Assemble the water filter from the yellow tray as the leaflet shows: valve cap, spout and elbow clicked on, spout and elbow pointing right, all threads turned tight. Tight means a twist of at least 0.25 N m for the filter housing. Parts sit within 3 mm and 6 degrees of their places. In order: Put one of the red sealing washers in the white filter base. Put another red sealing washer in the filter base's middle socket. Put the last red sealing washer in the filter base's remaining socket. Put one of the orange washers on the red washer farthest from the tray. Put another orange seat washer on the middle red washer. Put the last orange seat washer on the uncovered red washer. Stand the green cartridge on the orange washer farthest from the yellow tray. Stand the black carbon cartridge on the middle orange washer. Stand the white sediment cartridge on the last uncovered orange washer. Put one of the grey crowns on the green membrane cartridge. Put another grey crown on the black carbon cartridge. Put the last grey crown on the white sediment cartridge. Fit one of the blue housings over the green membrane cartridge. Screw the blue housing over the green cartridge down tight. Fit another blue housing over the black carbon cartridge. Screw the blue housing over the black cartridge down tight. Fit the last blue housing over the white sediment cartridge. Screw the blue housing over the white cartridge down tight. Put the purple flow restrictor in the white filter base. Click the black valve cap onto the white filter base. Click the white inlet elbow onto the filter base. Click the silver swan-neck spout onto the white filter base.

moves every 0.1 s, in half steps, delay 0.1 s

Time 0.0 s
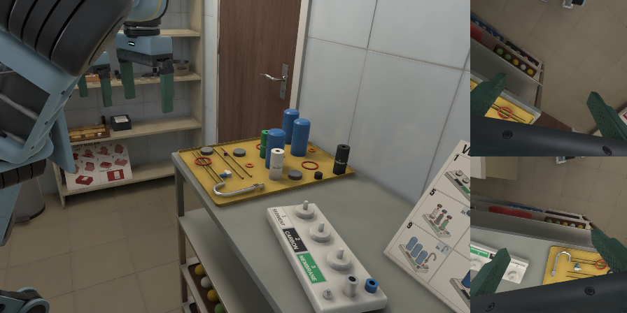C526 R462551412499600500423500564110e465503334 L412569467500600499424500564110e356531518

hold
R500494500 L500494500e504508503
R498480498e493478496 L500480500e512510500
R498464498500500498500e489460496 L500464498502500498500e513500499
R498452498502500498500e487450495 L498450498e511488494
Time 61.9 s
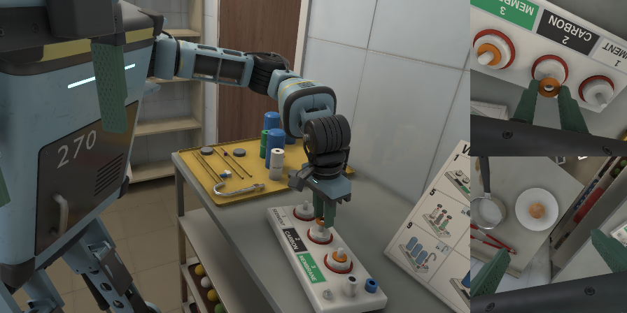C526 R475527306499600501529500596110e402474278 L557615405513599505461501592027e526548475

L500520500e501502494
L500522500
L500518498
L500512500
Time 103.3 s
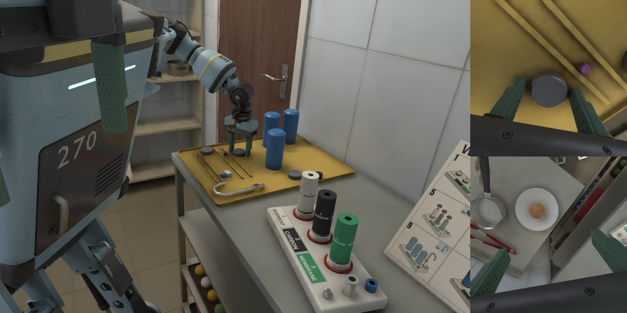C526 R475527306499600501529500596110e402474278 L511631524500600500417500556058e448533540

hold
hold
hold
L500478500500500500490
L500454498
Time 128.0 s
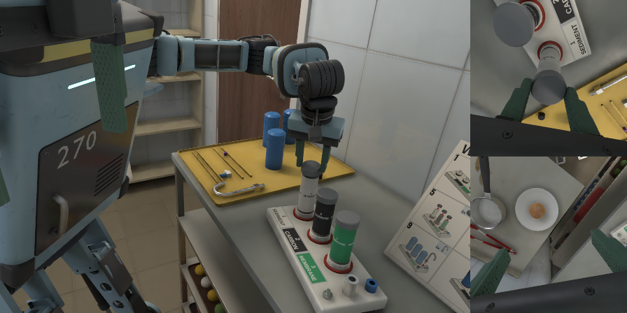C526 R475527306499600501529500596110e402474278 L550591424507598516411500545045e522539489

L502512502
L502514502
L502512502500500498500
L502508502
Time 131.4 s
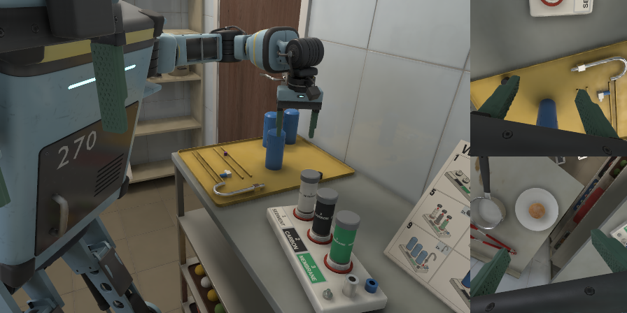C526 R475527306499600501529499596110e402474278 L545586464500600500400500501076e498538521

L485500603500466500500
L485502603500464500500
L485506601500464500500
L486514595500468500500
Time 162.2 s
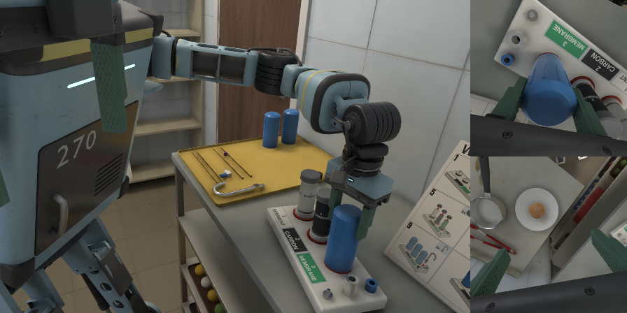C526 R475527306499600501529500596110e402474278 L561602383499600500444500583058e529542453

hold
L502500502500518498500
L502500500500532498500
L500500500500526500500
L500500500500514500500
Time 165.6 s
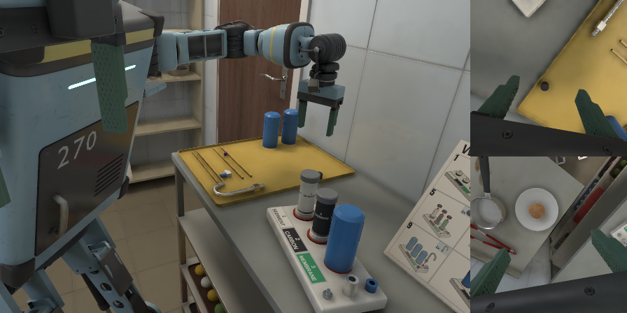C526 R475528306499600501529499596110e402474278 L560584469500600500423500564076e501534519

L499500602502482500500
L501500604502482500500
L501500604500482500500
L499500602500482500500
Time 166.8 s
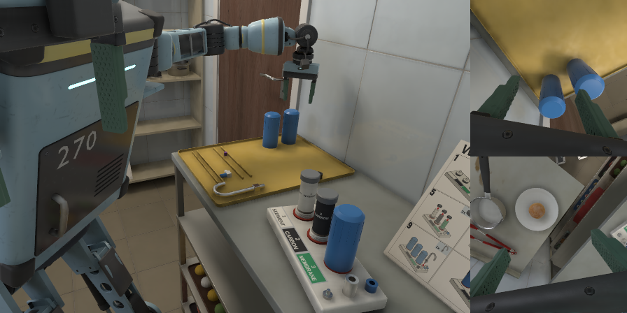C526 R475527306499600501529499596110e402474278 L560585538500600499405500530076e483534531

L502534580500492500500
L502540551
L501540523e509500494
L501526506502500498500
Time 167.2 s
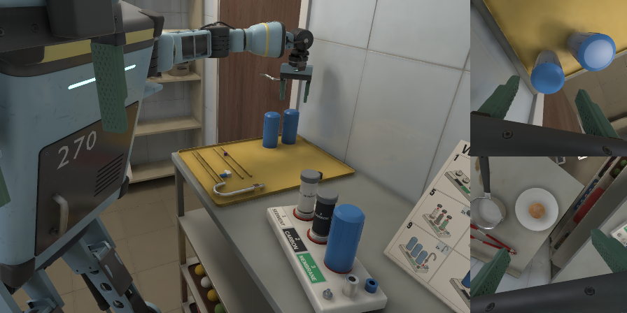C526 R475527306499600501529500596110e402474278 L560591555500600499403500524076e487536528

hold
hold
hold
L502516500
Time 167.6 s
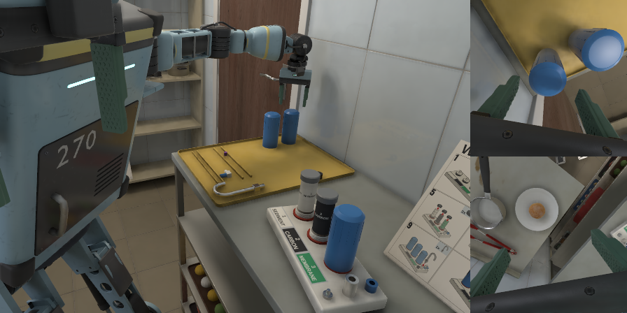C526 R475528306499600501529500596110e402474278 L560594556500600500403500524076e487535528

L502534500
L502542500
L502544500
L502542500
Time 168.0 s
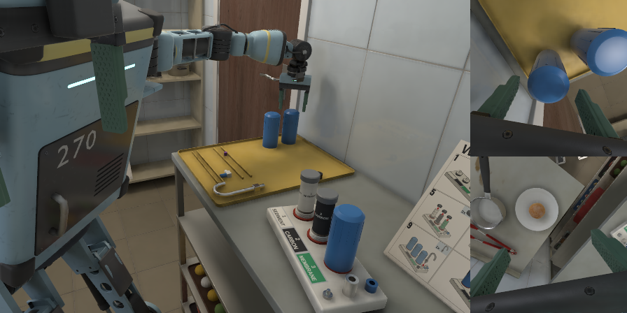C526 R475527306499600501529500596110e402474278 L560600556500600500403500524076e488537528

L500536500
L500528500
L500520500
L500510500
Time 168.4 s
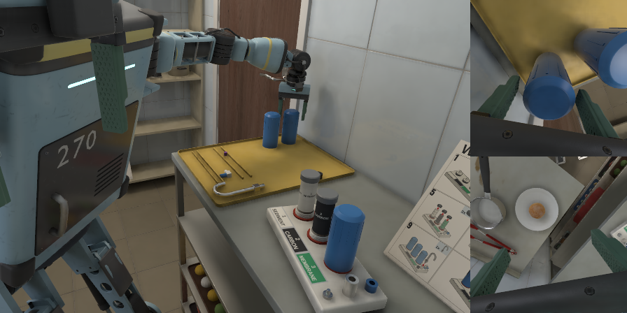C526 R475527306499600501529500596110e402474278 L560608556500600500403500524076e490539527

hold
hold
L500500500500500500472
hold
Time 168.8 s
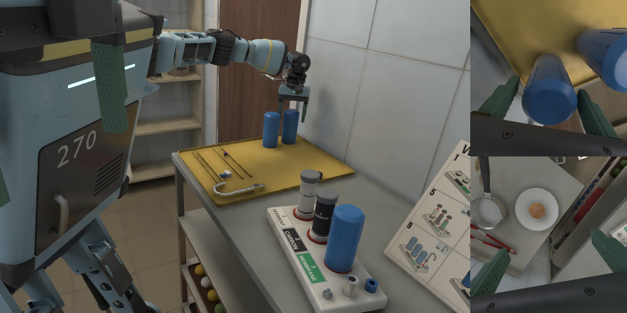C526 R475527306499600501529500596110e402474278 L560610556500600500403500524076e490540526

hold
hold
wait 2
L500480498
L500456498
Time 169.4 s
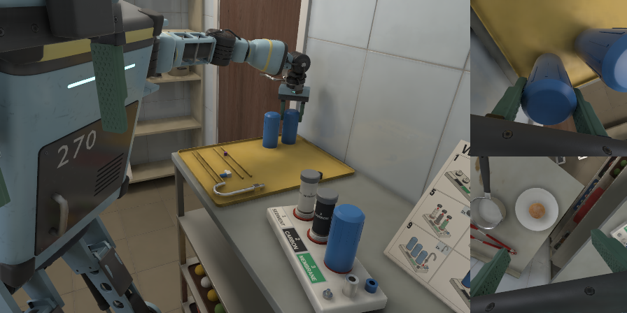C526 R475527306499600501529500596110e402474278 L560610556500600500403500524058e490540526

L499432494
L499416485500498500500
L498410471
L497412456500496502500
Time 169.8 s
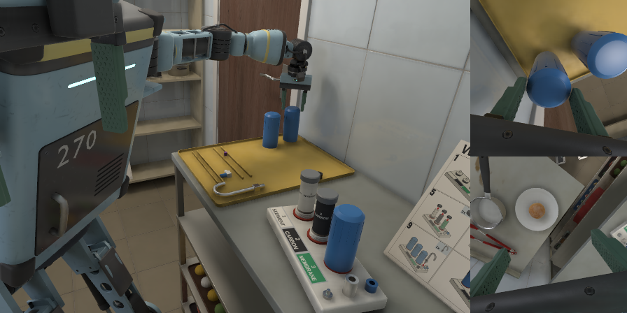C526 R475527306499600501529500596110e402474278 L560596555501600500403501524059e487536529

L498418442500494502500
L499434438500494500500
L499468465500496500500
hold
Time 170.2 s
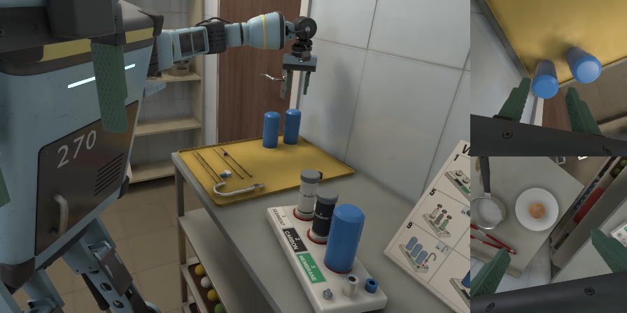C526 R475527306499600501529500596110e402474278 L560578543501600500402501520048e484533530

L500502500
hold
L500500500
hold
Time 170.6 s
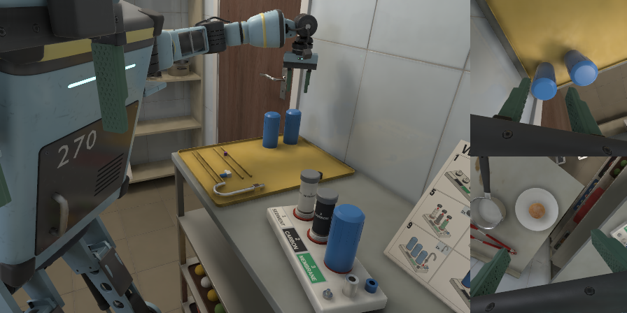C526 R475527306499600501529500596110e402474278 L560577542500600500402500520048e484533530

hold
L501502504500492500500
L500506508500484500500
L502508511500476500500
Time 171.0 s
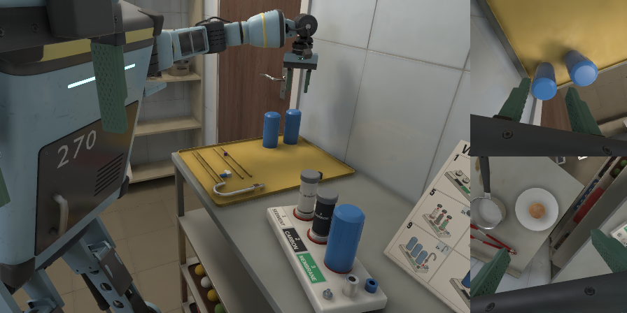C526 R475527306499600501529500596110e402474278 L560578542500600500401500517048e484533530

L503508515500470500500
L503510517500468500500
L503512517500466500500
L503512515500466500500
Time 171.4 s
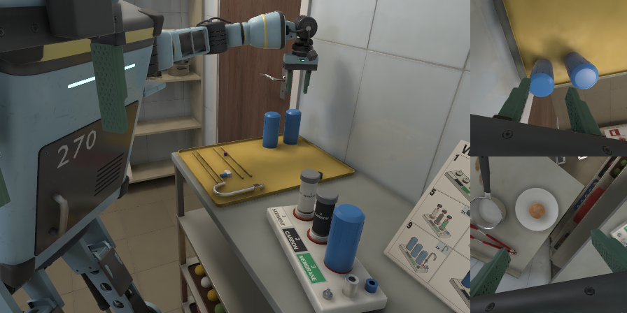C526 R475527306499600501529500596110e402474278 L560579545500600500400500496048e485533530

L503512515500466500528
L503512517500466500500
L503514517500466500500
L503514517500466500500
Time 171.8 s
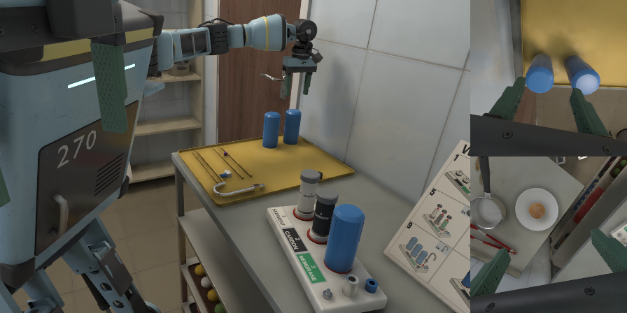C526 R475527306499600501529500596110e402474278 L561582549500600500405500470068e486534529

L503516517500466500500
L503518515500466500500
L503520515500468500500
L503522515502468500500
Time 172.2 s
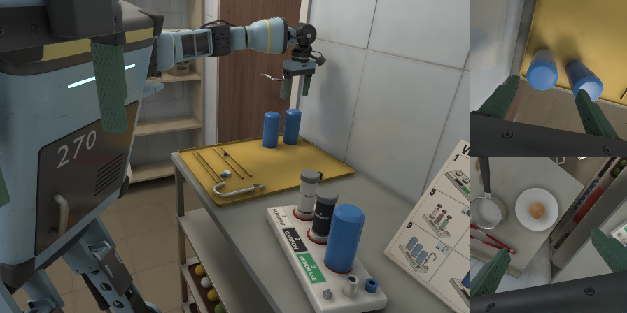C526 R475527306499600501529500596110e402474278 L561586553500600500416500446076e488535528

L503526515502470500500
L502530511500480500500
L501532506500488498500
L502520502
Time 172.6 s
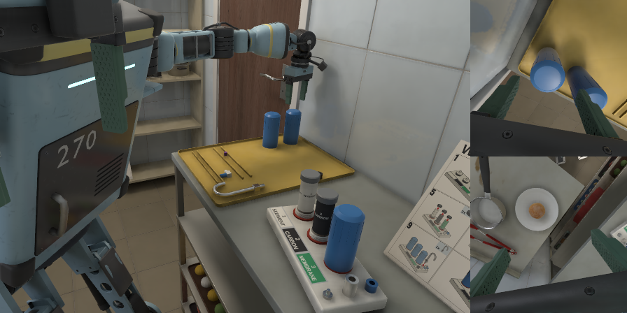C526 R475527306499600501529500596110e402474278 L562592556499600500429499430076e491536526

hold
L500500500
hold
L500504500
L500516500
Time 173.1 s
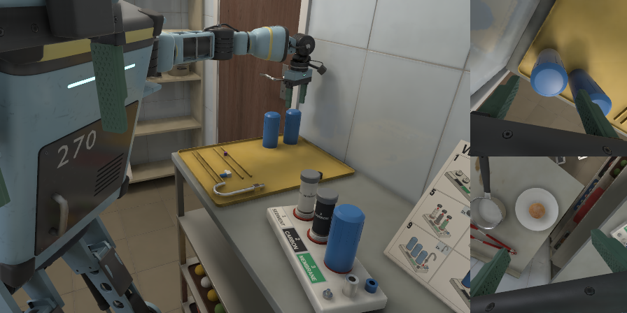C526 R475527306499600501529500596110e402474278 L562594556500600500431500428076e490537527

L500532502
L500542502
L500544502
L500542502
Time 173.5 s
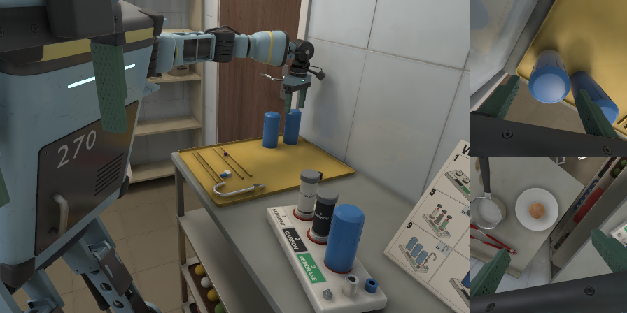C526 R475527306499600501529500596110e402474278 L562600556500600500430500428076e491538526

L500536500
L500528500
L500520500
L500510500
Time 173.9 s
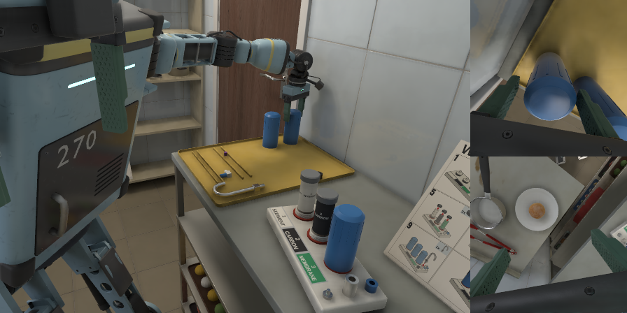C526 R475527306499600501529500596110e402474278 L562609556500600500431500428076e492541525

hold
L500500500
L500500500500500500472
hold
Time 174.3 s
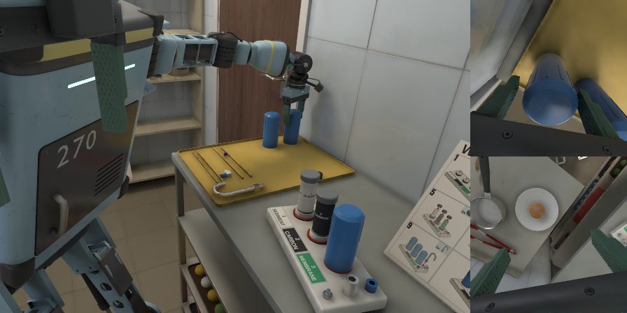C526 R475527306499600501529500596110e402474278 L562610556500600500431500428076e492541525

hold
hold
hold
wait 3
L500478500
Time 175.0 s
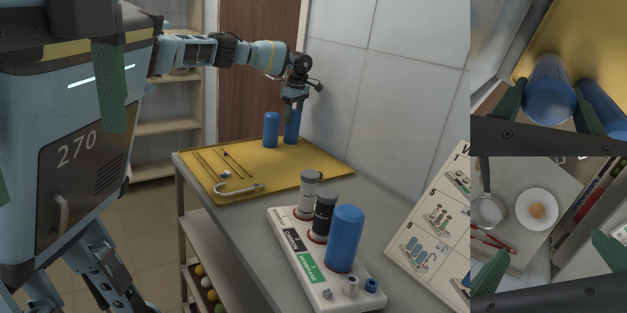C526 R475527306499600501529500596110e402474278 L562610556500600500431500428057e492541525

L500454498
L499432494
L497418485500498502500
L498410471
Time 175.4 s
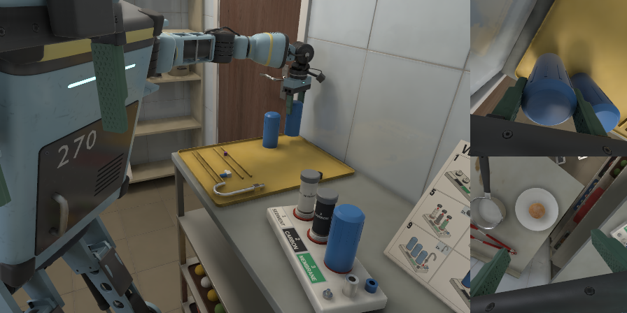C526 R475527306499600501529500596110e402474278 L562599555500600500431500428057e490539526

L499412457500496500500
L496418442500494500500
L496428430498492500500
L497438418498490502500
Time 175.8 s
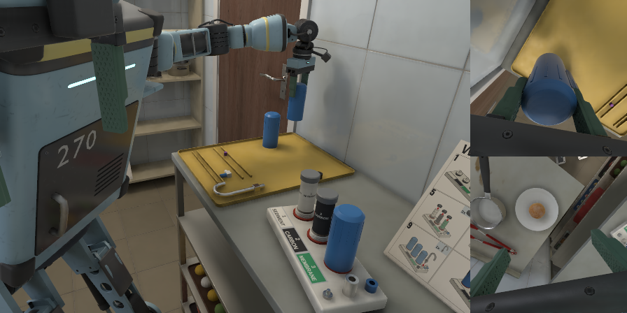C526 R475527306499600501529500596110e402474278 L561580545500600500433501425057e486534529

L496448409500488502500
L498458403500486500500
L496466401498486500500e504490499
L495474399498484502500e511486494
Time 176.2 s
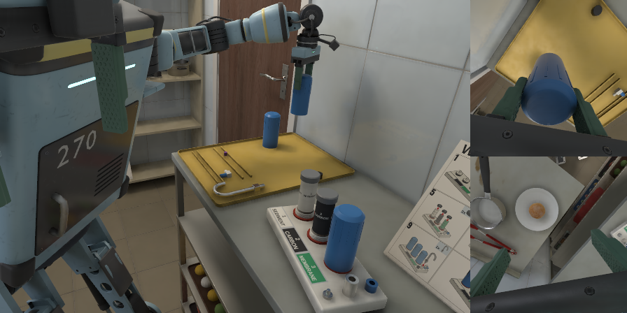C526 R475528306499600501529500596110e402474278 L561569525500600501441501419057e485533530

L497478397498482502500e517492489
L497484397500482500500
L495488395500482500500
L495492395500482500500
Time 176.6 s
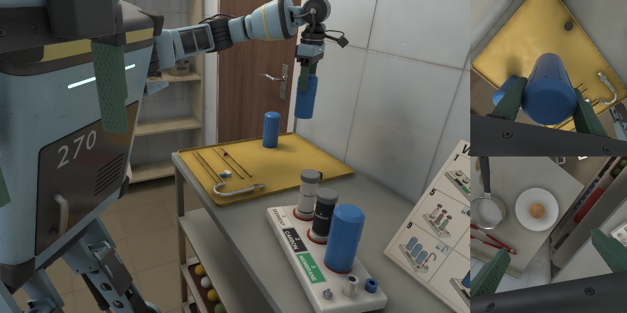C526 R475528306499600501529500596110e402474278 L559564502500600501452501412057e489531528

L495494395498480502500
L497496397498480502500
L497498397500480500500
L497500397500480500500
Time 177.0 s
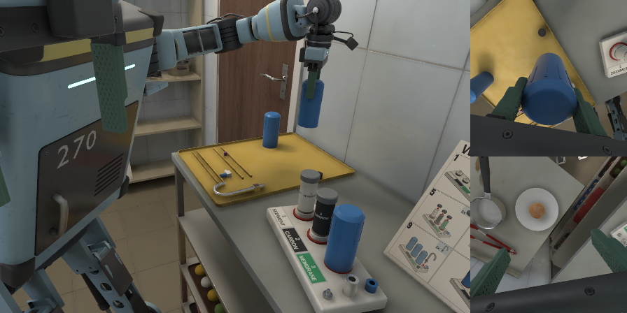C526 R475527306499600501529500596110e402474278 L559563479500600500466500406057e496530522

L495500397500480500500
L495498395500480500500e544490454
L495498395498482500500e546488448
L495498395498482500500e544492446
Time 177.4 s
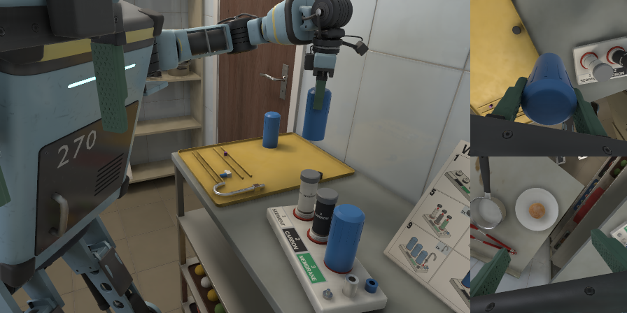C526 R475527306499600501529500596110e402474278 L558563456500600500481500402057e507529513

L495500397500482500500e546494438
L497498397500482500500e542492435
L497500397500484500500
L495502397500486500500
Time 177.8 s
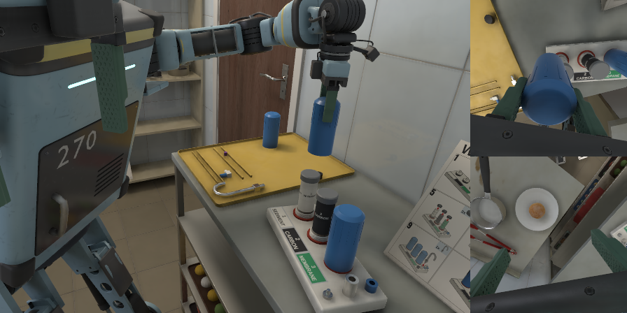C526 R475527306499600501529500596110e402474278 L557563433500600500494500400057e517527499

L495504399500488498500
L496510401498488498500
L496520409498490500500
L498530440
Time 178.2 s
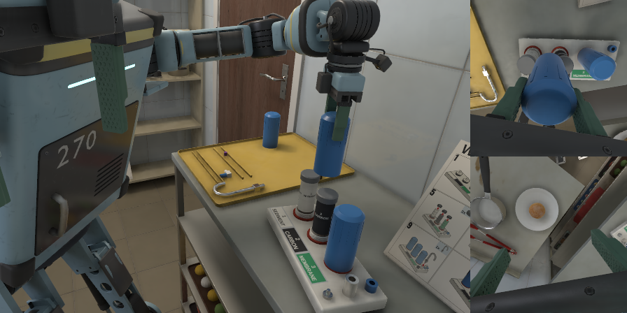C526 R475527306499600501529500596110e402474278 L556565411500600500504500400057e525527482

L498532471500498500500
L498522489
hold
hold
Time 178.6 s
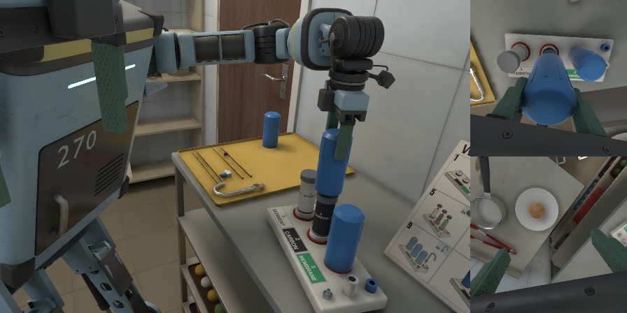C526 R475527306499600501529500596110e402474278 L555571405500600500506500400057e527529475

hold
L502508500
L502518500
L500520500
L500520500
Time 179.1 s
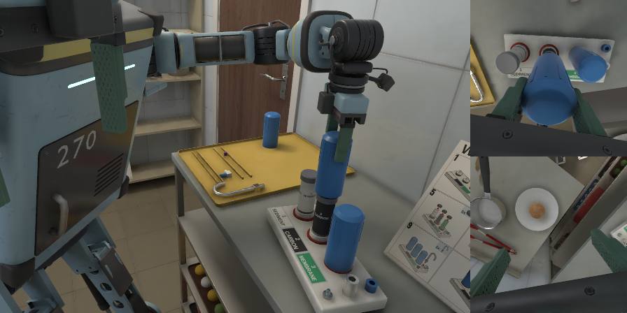C526 R475527306499600501529500596110e402474278 L556573405500600500506500400057e527530475

L500528500
L500542500
L500560500
L500572502
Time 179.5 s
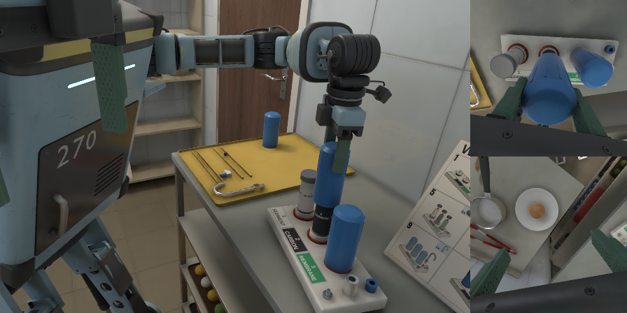C526 R475527306499600501529500596110e402474278 L556579404500600500506500400057e527533476

L500572502e500526502
L500562500
L498544498
L498530500
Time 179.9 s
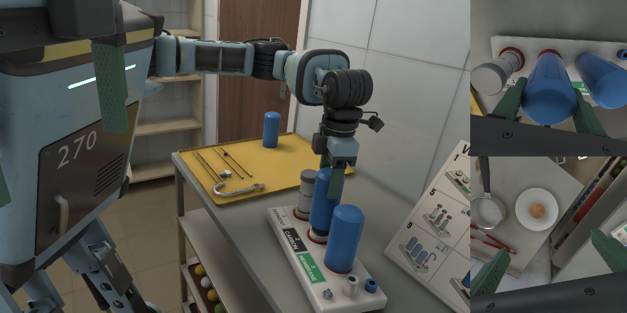C526 R475528306499600501529500596110e402474278 L556595405500600500506500400057e526540476

L500520500
L500516500
hold
hold
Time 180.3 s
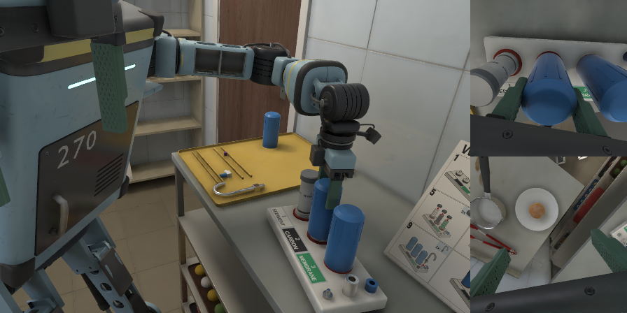C526 R475527306499600501529500596110e402474278 L556600404500600500506500400057e526542476

L500502500500516500500
L500502500500536500500
L500502502500566500500
L500502502500594500500
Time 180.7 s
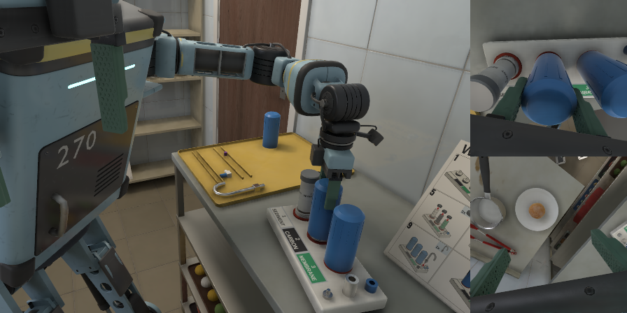C526 R475528306499600501529500596110e402474278 L556600404500600500493500400057e526542476

L500502502500606500500
L502502502500608500500
L502502500502606500500
L502502500502606500500
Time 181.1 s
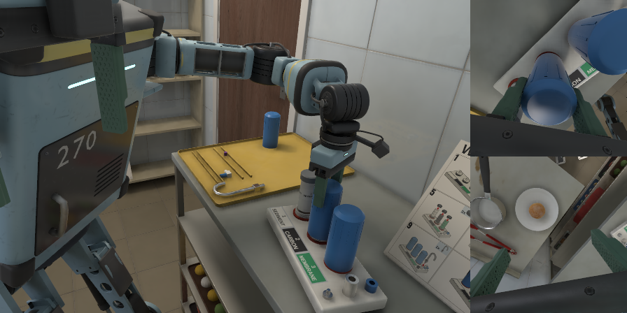C526 R475528306499600501529500596110e402474278 L556600405500600499426499433057e526542477

L502502500502608500500e500490498
L502502500502606500500
L502502500502606500500
L502502500502608500500
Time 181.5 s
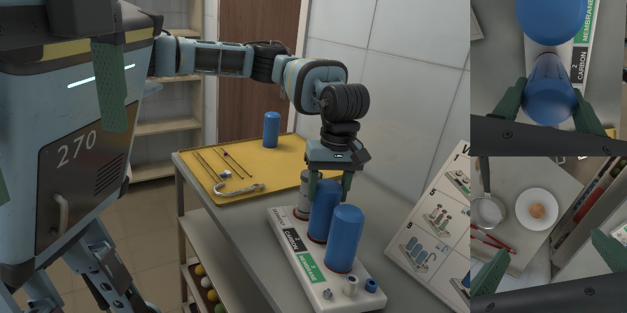C526 R475527306499600501529500596110e402474278 L556600405500600499400500508057e526541476

L502502500502608500500
L500502500502606500500
L500502500502606500500
L500502500502608500500
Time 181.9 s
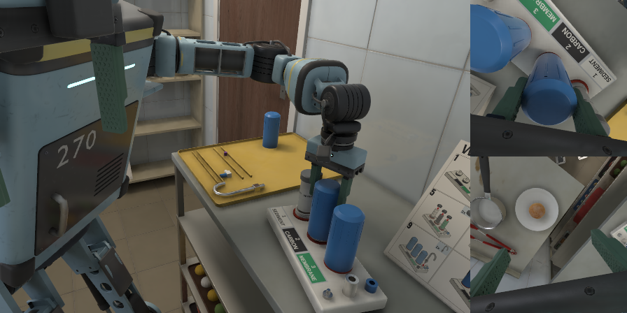C526 R475528306499600501529500596110e402474278 L556600405499600499437500578057e526541476

L500502500502608498500e504490493
L500502500502608498500
L500502500502608498500
L500502500502606498500
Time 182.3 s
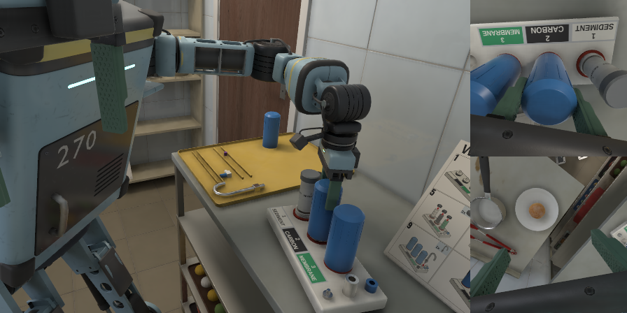C526 R475528306499600501529500596110e402474278 L556600404499600499515501599057e527539476

L500502500502608498500
L500502500502600498500
L500502500502560498500
L500502500502522498500
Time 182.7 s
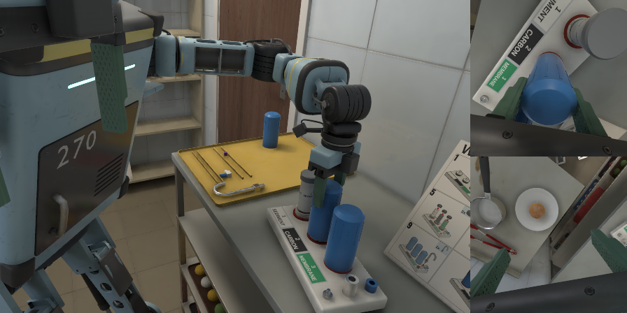C526 R475527306499600501529500596110e402474278 L556600404499600499581501559057e527539476

hold
hold
L500502500502498498510
hold
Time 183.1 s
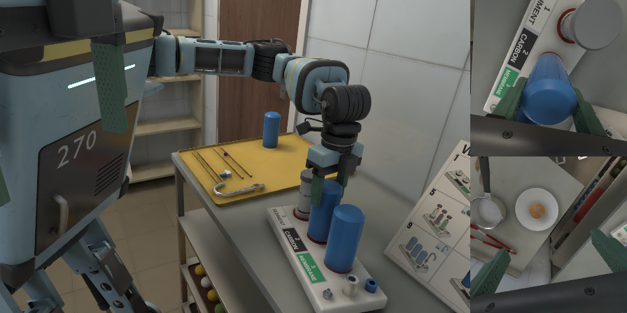C526 R475527306499600501529500596110e402474278 L556600404499600499586501551057e527539476

hold
hold
L500498502500492500500
L502500502500456500500
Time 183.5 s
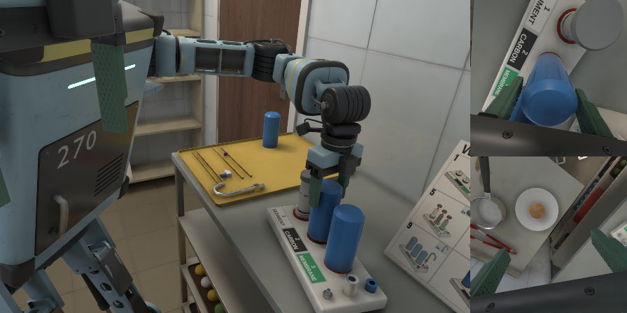C526 R475527306499600501529500596110e402474278 L556601404500600500586500551067e527539475

L502500500500416500500
L500500500500396498500e500498500
L500500500500394498500
L500500500498392500500
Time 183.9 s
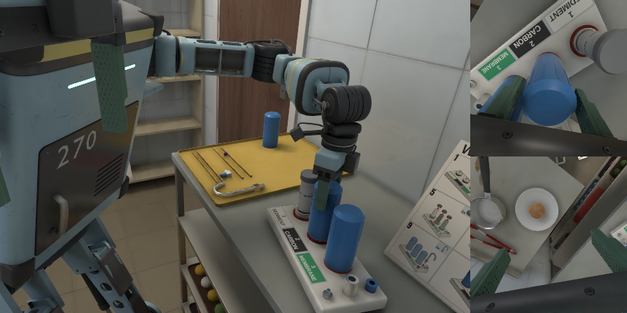C526 R475527306499600501529500596110e402474278 L556601404500600501548500588067e527540475

L500500502498392500500
L502500502500394500500
L500500500500394500500e500498500
L498502500500394498500
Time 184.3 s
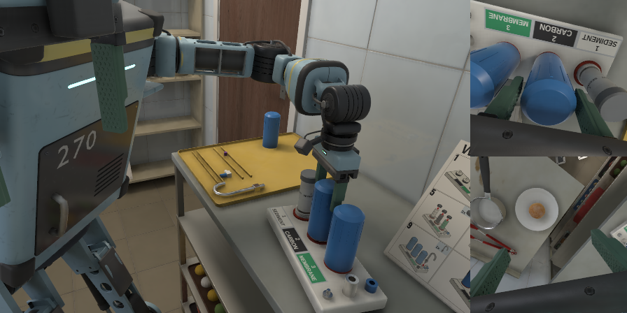C526 R475527306499600501529500596110e402474278 L556600405499600500469500595067e527540476

L500500502500392498500
L500500502498394500500
L500500500498394500500
L498502500500392500500
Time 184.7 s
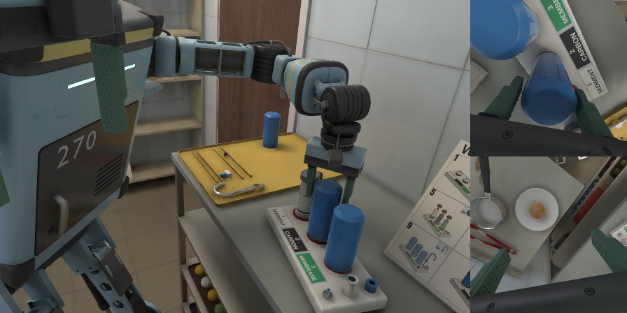C526 R475527306499600501529500596110e402474278 L556600405500600500410500543067e526541476

L498500500500394500500e500498500
L498500500500394498500
L500498500500394498500
L500500500500394500500
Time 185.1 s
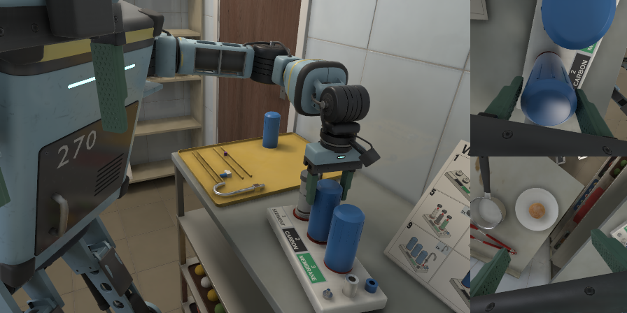C526 R475527306499600501529500596110e402474278 L556600405500600500407500463067e526541476

L500500500498392500500
L498502498500394500500
L498500498500394500500
L500500498500394498500e500498498
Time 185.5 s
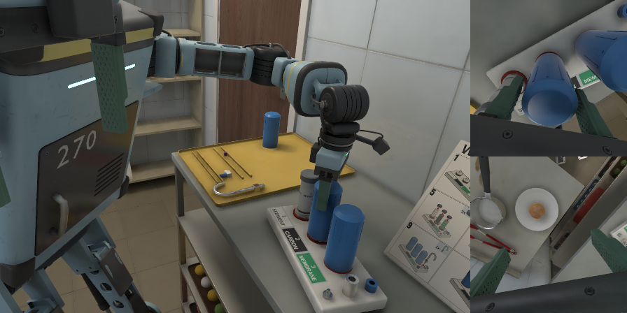C526 R475527306499600501529500596110e402474278 L556601405500600500463500407067e526543476

L502500500500394498500
L500500498500394500500
L500500500500394500500
L500500500500394498500
